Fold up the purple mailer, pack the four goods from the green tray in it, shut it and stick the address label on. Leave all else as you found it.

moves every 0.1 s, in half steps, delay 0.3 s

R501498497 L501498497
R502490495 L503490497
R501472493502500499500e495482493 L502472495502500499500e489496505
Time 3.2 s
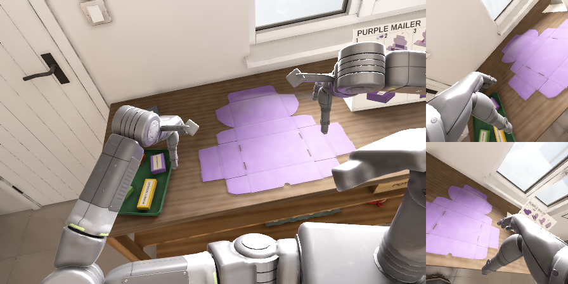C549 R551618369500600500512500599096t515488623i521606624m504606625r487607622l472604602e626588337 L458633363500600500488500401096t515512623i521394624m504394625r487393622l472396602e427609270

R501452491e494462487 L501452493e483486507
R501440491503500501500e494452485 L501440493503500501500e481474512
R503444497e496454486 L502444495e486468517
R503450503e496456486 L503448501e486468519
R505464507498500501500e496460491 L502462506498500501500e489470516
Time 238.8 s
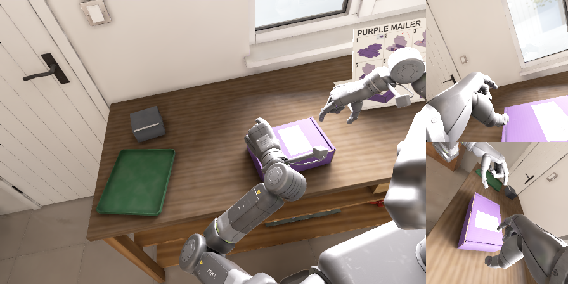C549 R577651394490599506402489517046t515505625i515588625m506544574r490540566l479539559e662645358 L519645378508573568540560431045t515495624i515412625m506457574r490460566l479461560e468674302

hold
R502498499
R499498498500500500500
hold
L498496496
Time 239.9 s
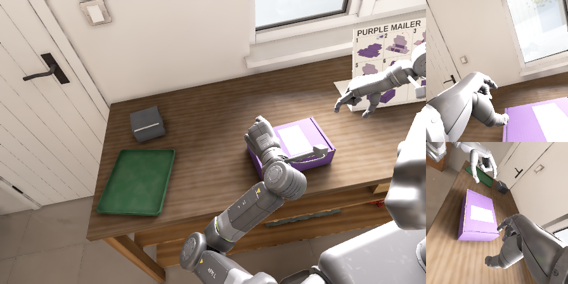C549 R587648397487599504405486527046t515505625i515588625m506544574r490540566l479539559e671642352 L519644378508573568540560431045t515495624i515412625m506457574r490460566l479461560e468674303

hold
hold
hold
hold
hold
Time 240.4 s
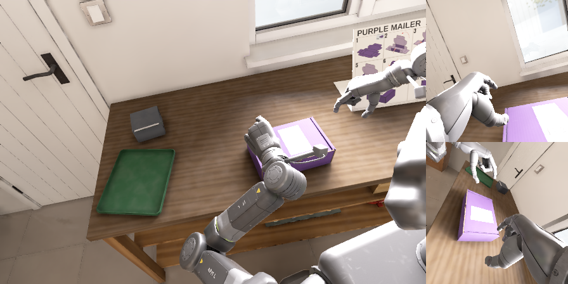C549 R586648396487599504405486527046t515505625i515588625m506544574r490540566l479539559e671642352 L519644378508573568540560431045t515495624i515412625m506457574r490460566l479461560e468674303

hold
hold
hold
hold
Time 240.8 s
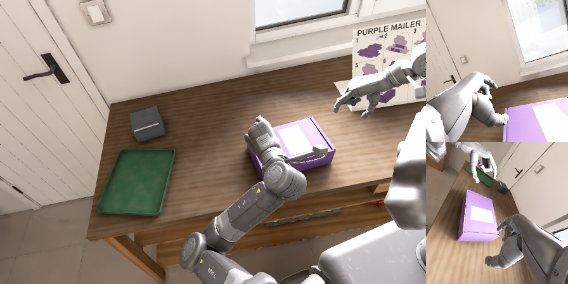C549 R586648396487599504405486527046t515505625i515588625m506544574r490540566l479539559e671642352 L519644378508573568540560431045t515495624i515412625m506457574r490460566l479461560e468674303

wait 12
L499498498
done
